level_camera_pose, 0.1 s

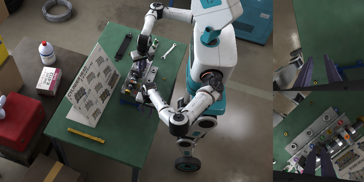R 92 1536 1191, 0 100 1, -94 0 -35, 12. L 123 1596 916, 0 100 0, -94 0 34, 32. Base. Camera 2517, 3 83 56, 100 -4 0
R523884548500600501406500465012 L531899479500600500406500534032 B500500500

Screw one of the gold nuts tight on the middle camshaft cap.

R523884548500600501406501466022
